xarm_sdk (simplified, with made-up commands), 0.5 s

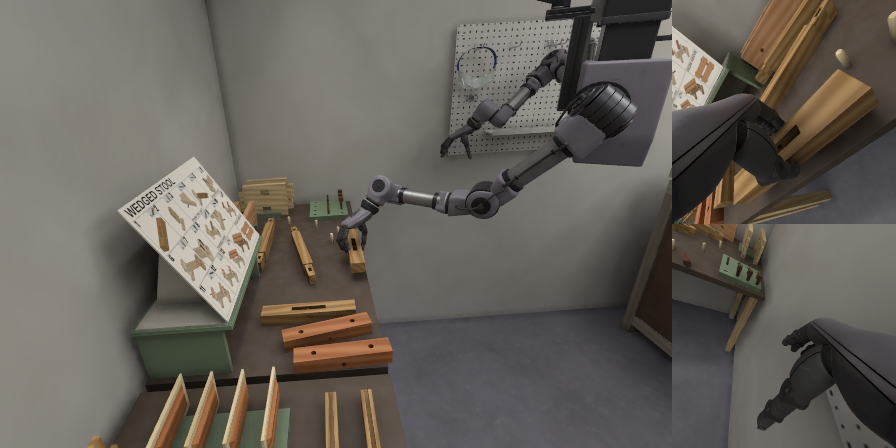R 466 -363 1027, 0 0 -100, 100 0 0, 96, tips 15 -12 123, 26 105 124, 5 106 125, -16 106 122, -40 102 103. L 654 310 852, -13 21 -97, -85 -52 0, 38, tips 15 -19 124, 23 -71 126, 5 -72 125, -13 -72 122, -32 -66 110. Base. Camera 166 1266 1416, 46 -79 -40, -88 -48 -5
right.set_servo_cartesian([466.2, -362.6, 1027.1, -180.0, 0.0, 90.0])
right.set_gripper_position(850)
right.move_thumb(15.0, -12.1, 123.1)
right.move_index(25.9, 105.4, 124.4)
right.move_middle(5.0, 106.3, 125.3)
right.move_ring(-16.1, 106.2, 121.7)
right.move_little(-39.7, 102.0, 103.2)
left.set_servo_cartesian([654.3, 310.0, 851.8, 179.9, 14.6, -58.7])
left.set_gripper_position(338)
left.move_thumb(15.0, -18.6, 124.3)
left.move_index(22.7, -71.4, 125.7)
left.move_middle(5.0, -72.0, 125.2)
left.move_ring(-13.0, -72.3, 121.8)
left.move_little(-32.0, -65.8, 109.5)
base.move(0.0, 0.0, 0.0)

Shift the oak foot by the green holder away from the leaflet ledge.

right.set_servo_cartesian([466.2, -362.6, 1027.2, -180.0, 0.0, 90.0])
right.move_thumb(15.0, -12.0, 123.1)
left.set_servo_cartesian([653.6, 306.5, 846.6, 179.6, 14.4, -59.1])
left.set_gripper_position(205)
left.move_thumb(18.1, -52.4, 114.2)
left.move_index(21.7, -52.5, 120.7)
left.move_middle(5.0, -62.2, 122.2)
left.move_ring(-13.1, -68.4, 121.0)
left.move_little(-32.4, -65.6, 109.5)
